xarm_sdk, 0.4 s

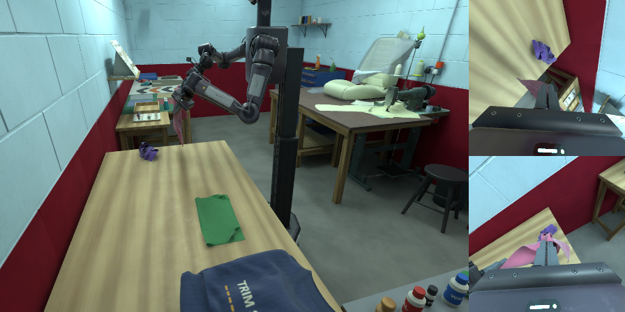R 511 -107 1183, 73 16 -67, -8 -94 -32, 2. L 523 102 1094, 55 -38 -74, 68 -31 66, 2. Base. Camera 267 1471 1463, -4 -91 -42, -100 4 0
right.set_servo_cartesian([511.0, -106.9, 1183.4, -154.5, -42.3, -22.9])
right.set_gripper_position(14)
left.set_servo_cartesian([523.4, 101.5, 1093.8, 138.3, 5.0, 60.7])
left.set_gripper_position(15)
base.move(0.0, 0.0, 0.0)

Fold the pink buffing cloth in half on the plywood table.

right.set_servo_cartesian([515.1, -111.2, 1152.3, -155.1, -40.1, -26.9])
right.set_gripper_position(13)
left.set_servo_cartesian([520.4, 112.4, 1114.6, 140.5, -11.4, 58.4])
left.set_gripper_position(0)
base.move(0.1, -0.1, 0.0)
